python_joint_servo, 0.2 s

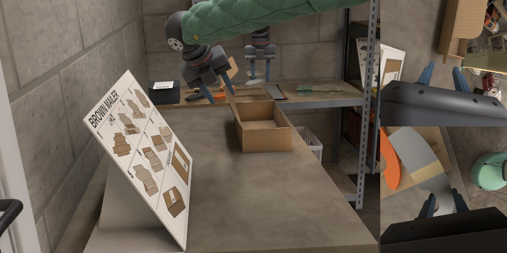R joints 90 68 -109 124 -101 74 -23, 606 -356 113, 0 -1 -100, -98 17 0, 41. L joints 93 43 -107 90 129 -75 -49, 785 165 196, -38 -44 -82, -91 3 41, 45. Torso joints 750. Base. Camera 837 1195 463, 3 -95 -32, -100 -1 -6
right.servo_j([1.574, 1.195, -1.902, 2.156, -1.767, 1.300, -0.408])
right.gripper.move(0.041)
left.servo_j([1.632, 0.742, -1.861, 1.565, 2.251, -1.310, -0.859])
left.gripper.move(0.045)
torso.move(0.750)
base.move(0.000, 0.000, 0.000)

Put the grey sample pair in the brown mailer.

right.servo_j([1.560, 1.075, -1.891, 2.158, -1.771, 1.300, -0.319])
right.gripper.move(0.031)
left.servo_j([1.631, 0.742, -1.862, 1.568, 2.250, -1.307, -0.858])
torso.move(0.752)
